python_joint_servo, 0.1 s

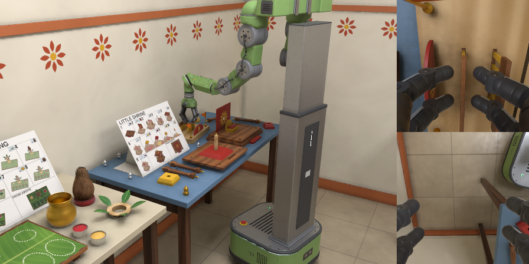R joints 75 -28 85 54 123 144 -57, 181 -563 265, 0 0 -100, -26 97 0, 93, tips 18 -55 147, 18 55 147, -18 54 147, -18 -54 147. L joints 0 5 34 54 37 -113 -120, 535 198 102, 0 1 -100, 92 39 0, 20, tips 19 18 146, 18 -18 146, -18 -18 147, -18 18 146. Torso joints 787. Base. Camera -1184 1826 895, 67 -66 -34, -70 -71 0
right.servo_j([1.306, -0.492, 1.480, 0.946, 2.146, 2.515, -0.992])
right.gripper.move(0.093)
right.move_thumb(0.018, -0.055, 0.147)
right.move_index(0.018, 0.055, 0.147)
right.move_middle(-0.018, 0.054, 0.147)
right.move_ring(-0.018, -0.054, 0.147)
left.servo_j([-0.001, 0.086, 0.585, 0.946, 0.644, -1.975, -2.097])
left.gripper.move(0.020)
left.move_thumb(0.019, 0.018, 0.146)
left.move_index(0.018, -0.018, 0.146)
left.move_middle(-0.018, -0.018, 0.147)
left.move_ring(-0.018, 0.018, 0.146)
torso.move(0.787)
base.move(0.000, 0.000, 0.000)

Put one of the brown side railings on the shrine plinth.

right.servo_j([1.307, -0.492, 1.481, 0.946, 2.147, 2.515, -0.993])
right.gripper.move(0.094)
right.move_middle(-0.018, 0.055, 0.147)
right.move_ring(-0.018, -0.055, 0.147)
left.servo_j([-0.002, 0.099, 0.547, 0.934, 0.612, -1.913, -2.128])
left.move_index(0.018, -0.018, 0.147)
